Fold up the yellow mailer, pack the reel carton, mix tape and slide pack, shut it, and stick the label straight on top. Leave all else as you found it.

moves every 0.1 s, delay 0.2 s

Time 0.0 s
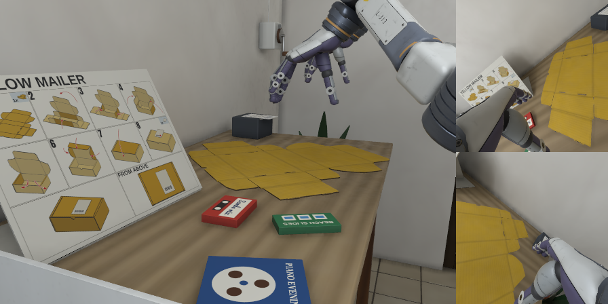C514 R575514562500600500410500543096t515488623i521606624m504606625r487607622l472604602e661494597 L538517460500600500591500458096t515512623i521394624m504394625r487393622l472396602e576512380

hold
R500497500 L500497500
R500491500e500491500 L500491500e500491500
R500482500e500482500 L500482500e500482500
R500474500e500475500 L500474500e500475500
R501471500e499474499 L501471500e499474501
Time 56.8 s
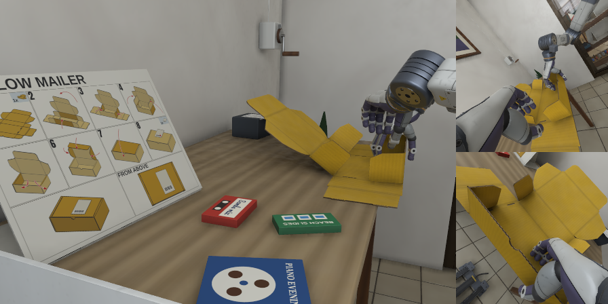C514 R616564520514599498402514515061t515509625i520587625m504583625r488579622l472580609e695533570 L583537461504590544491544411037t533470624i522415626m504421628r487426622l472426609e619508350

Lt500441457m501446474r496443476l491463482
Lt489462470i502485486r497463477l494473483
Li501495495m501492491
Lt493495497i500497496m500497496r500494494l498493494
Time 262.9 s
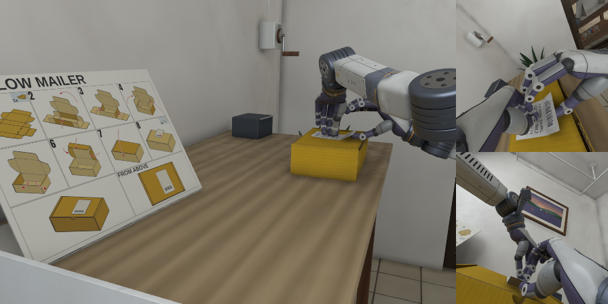C514 R583539517407531522475406524060t516511625i521585626m504586625r488587622l472588610e707569534 L572547521501599511482511402000t513455623i520449625m504451624r488449622l472410609e585515416

R498507500t500471493r500501500
R499507500t502475494
R499506500t502477495
R498505500t502479495
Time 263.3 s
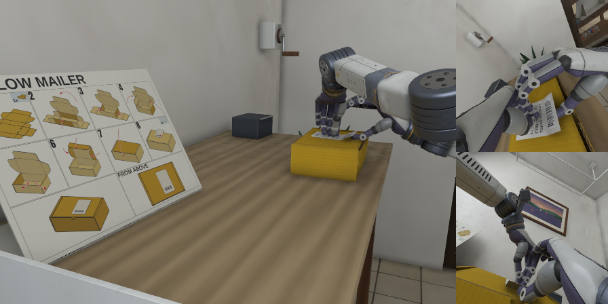C514 R582538517407530522475406523069t517505625i521589626m504589625r488590622l473591608e706569534 L572547521501599511482511402000t513455623i522450625m504451624r488449622l472410609e585515416

R498504500t501482496
R498504500t501485496
R498503500t501487496
R499502500t500488497
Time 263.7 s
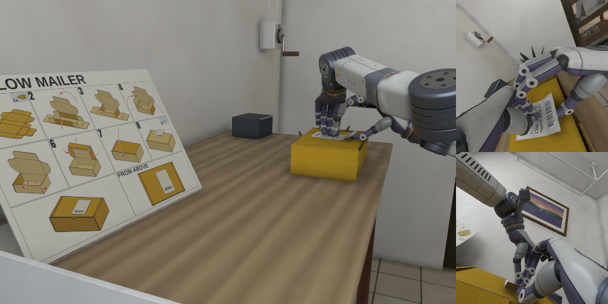C514 R582538517407531521474406523071t517503624i521589626m504589625r488590622l473591608e706569535 L572547521502599511482511402000t513455623i522450625m504451624r488449622l472410609e585515416

R499502500t500488497
R499501500m500502500
R499500500t499490497
R500500500m500503501 Li498510496m501506498r500504500
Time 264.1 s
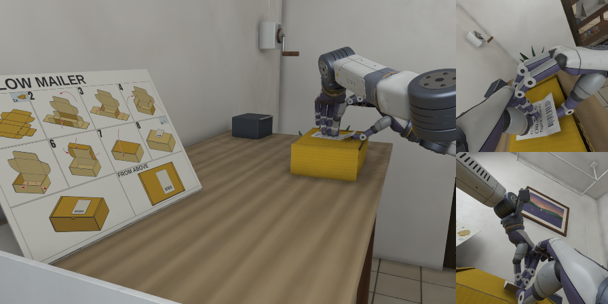C514 R582537518407531522474406523073t517500623i521589626m504587625r488590622l473591608e705569534 L572547521502599511483511402000t514455623i522450625m504451624r488449622l472410609e585515416

R503499499t499491498m500504501
R507498498t498491498m500505501
R509498496t498492498m500505500 Li499511496
R509499496m500505500 Li499510496m500502499r500496500
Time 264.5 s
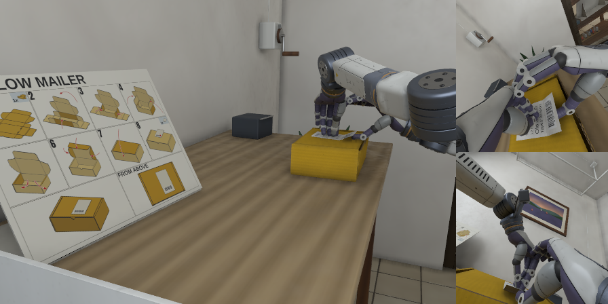C514 R582536518407531522474406523078t516496622i521589626m504589626r488590622l473591608e706569534 L572547522502599511482511402000t514455623i521449626m504452624r488453622l472410609e585515416

Rt499494498
Rm500499500
Rm500497500
hold
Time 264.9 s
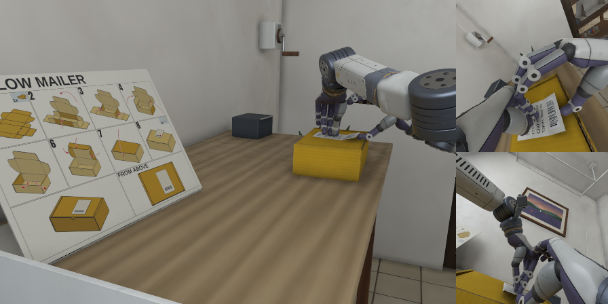C514 R585536516407531521474406523081t515494621i521589626m504592626r488590622l473591608e707570534 L572547522502599511482511402000t514455622i520449626m504451624r488450622l472410609e585515416

hold
R500502500
R505501498
R511500498
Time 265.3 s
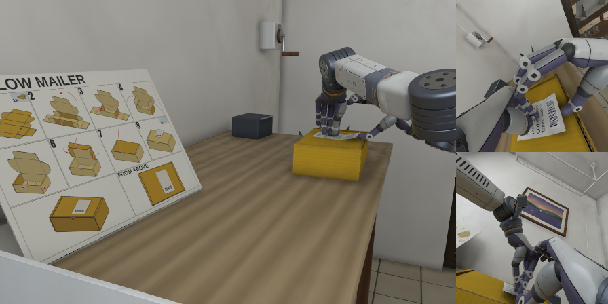C514 R585536516407531521474406524080t515494621i521589626m504590626r488590622l473591608e707570534 L572547522502599511482511402000t514455622i520449626m504451624r488449622l472410609e585515416

R517498511500499498500t500495499
R518496527501498496500t500496499e521493528
R515494539501497493500t499496499e518486543
R509493541501495491500t499507503e511478555 L498506500
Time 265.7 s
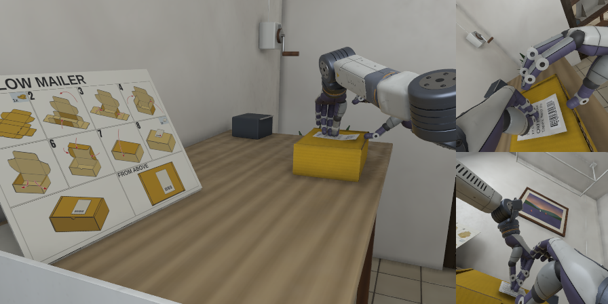C514 R591535520408533520471407523084t515491620i521589626m504590626r488590622l473591608e714569538 L572547522502599511482511402000t513455622i520449626m504451624r488449622l472410609e585516416

R500492545501492485500t500513504e500462575 L499499499
R493492549502490481500t500513504e492445587 L500490499499499499500
R492489548503489477500 L502483500
R497487542503488475500 L503479500i500510496e496487499
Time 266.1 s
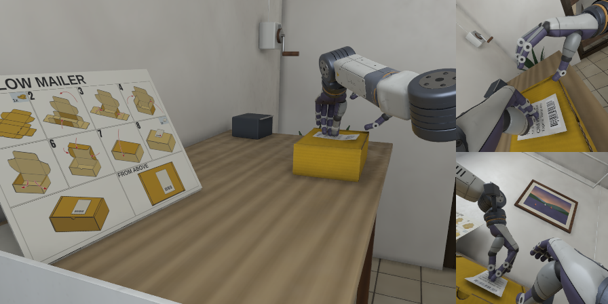C514 R592532537414549512453413518074t515501624i521589626m504590626r488590622l473591608e715555565 L572546521502599510483510402000t513455622i520449626m504450625r488449622l472410609e584515416

R503485536503487474500 L508483497
R507485530502488475500t500501500 L515490493
R509484527502489476500 L523497490500500500500
R510484524501489477500 L521500491
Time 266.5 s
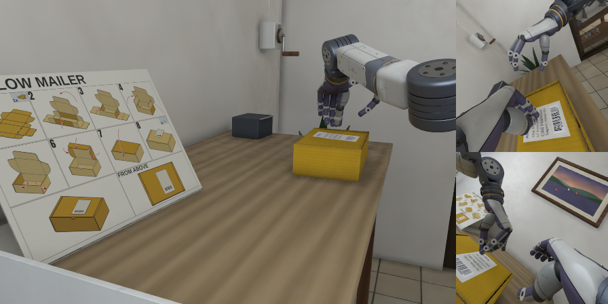C514 R594527553437577502423437503070t515504625i521590626m504589626r488590622l473591608e714523591 L577539520502599510483510402000t513455622i521450626m504450625r488449622l472410609e583511414

R511484523501489477500 L516500493t503489496i499509496
R510486519501490480500 L511502496t502499500i500503499m500501500
R506492510500493488500 L507506497t501501500i500502499
L503511498t501501500m500500499
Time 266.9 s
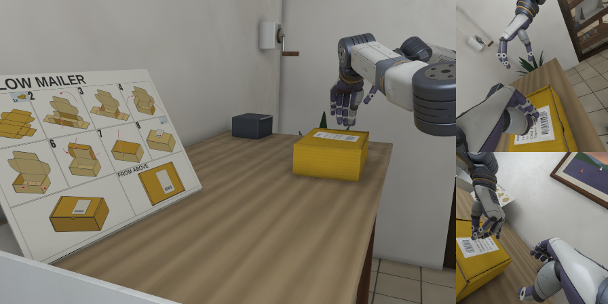C514 R598522561459591497409459492070t515504625i521590626m504589626r488590622l473591608e715503598 L582539517502599510483510402000t514455623i522449626m504450625r488449622l472410609e584512410

L501514499i499502499
R500500500 L501517500
L500517500m500501500
R500500500 L500514500
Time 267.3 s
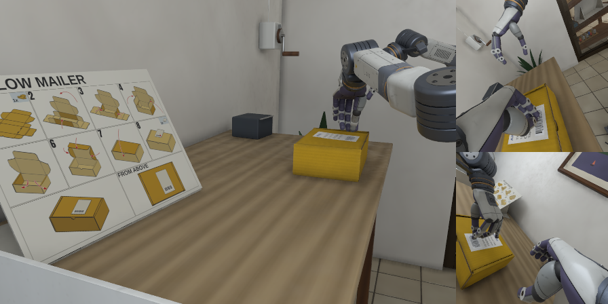C514 R599522562463593495408462489070t515504625i521589626m504589626r488590622l473591608e715502598 L583545517502599510483510402000t514457623i522449626m503449625r488449622l472410609e584515409

L500508500t501500500
Lt501498499i500503499
L500503500t502492497i499506498m501503499
Lt503486494i499509496m501504498
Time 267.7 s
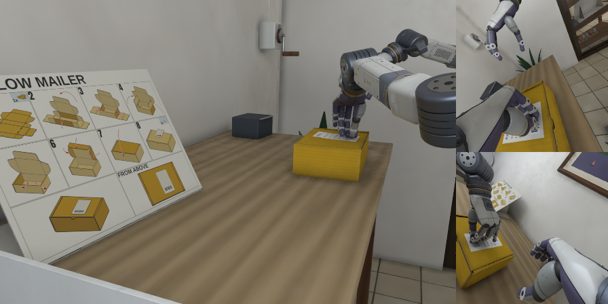C514 R599522561462593495408462489070t515504625i521589626m504589626r488590622l473591608e715502598 L583547517502599511483511402000t514457623i522449626m503450625r488449622l472410609e585516409

Lt503487495
Lt503487495i498510496
Lt503488496
L500504499
L500505499i499510496
L500506500
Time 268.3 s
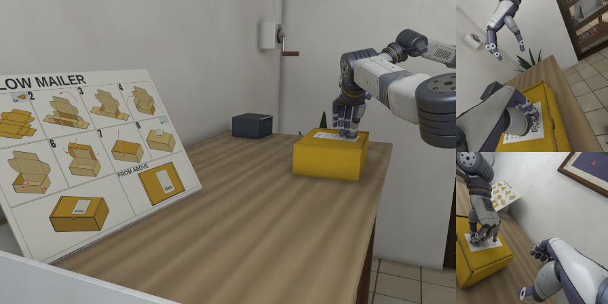C514 R599522561462593495408462489070t515504625i521589626m504589626r488590622l473591608e715502598 L583547517502599511483511402000t514454623i521449626m504450624r488449622l472410609e585516409

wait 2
L500485498t503490496i499508497m500502499r500498500l500501500
L498466493500498500500t502504500i500496500m500492501r499489501l500503501
L491460476503491501500t501522502i501479502m500478501r499479501l500504501e497482472
L484472455506484501500t502528503i501475500m499475501r500478500l500505500e504488447
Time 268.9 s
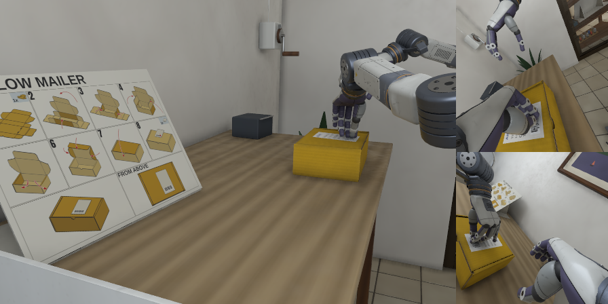C514 R599522561463593495408462489070t515504625i521589626m504589626r488590622l473591608e715502598 L583544516502599510484511402000t514454622i522449626m504449625r488448622l472411609e584514408

L479483441508480501500t500526501i499480499m500483499r500486499
L478488438508479501500t500514500i499489498m500490499r501490499l500500499
L478491439508478502500l500502500
L478491439508478502500r500496500
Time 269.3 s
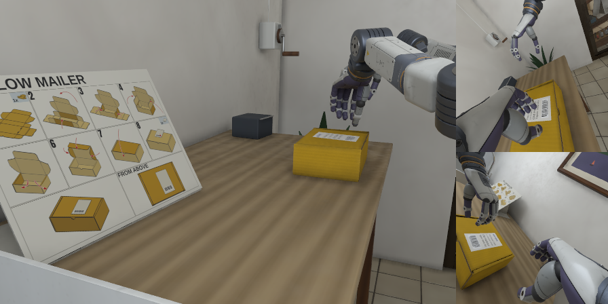C514 R599522561462593495408462489070t515504625i521589626m504589626r488590622l473591608e715502598 L575533497497598520508520402045t515484624i521423625m504424625r487424622l472416609e588511385

L478491439508478502500
L478491439508479501500
L479492441507479501500
L480492446507481502500
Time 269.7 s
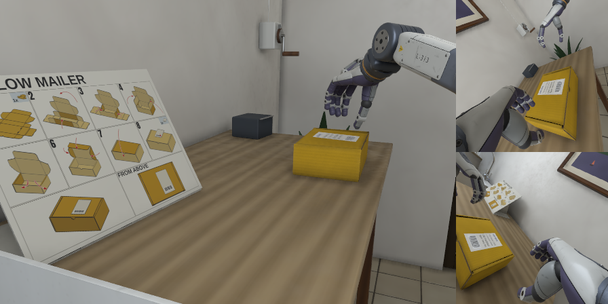C514 R599522561462593495408462489070t515504625i521589626m504589626r488590622l473591608e715502598 L566529473487595528535531412050t515486625i521421625m504421625r487420622l472418610e601506360

L487494465504487501500
L495498485
L499500499500499500500
hold
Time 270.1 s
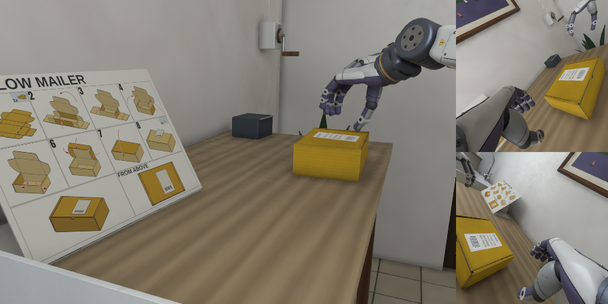C514 R599522561462593495408462489070t515504625i521589626m504589626r488590622l473591608e715502598 L560526458480593532550537422050t515486625i521421625m504421625r487420622l472418610e611499348

hold
hold
hold
hold
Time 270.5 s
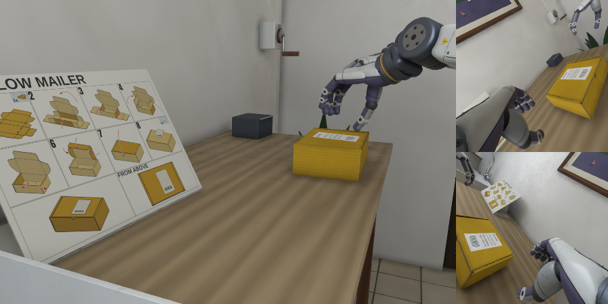C514 R599522561463593495408462489070t515504625i521589626m504589626r488590622l473591608e715502598 L560526458480593531550537422050t515486625i521421625m504421625r487420622l472418610e611499348

hold
hold
hold
hold
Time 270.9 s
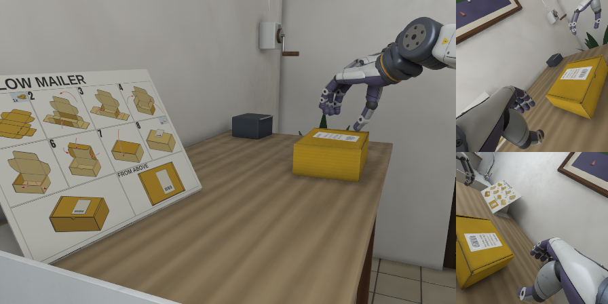C514 R599522561463593495408462489070t515504625i521590626m504589626r488590622l473591608e715502598 L560526459480593531550537422050t515486625i521421625m504421625r487420622l472418610e611500348

hold
hold
hold
hold
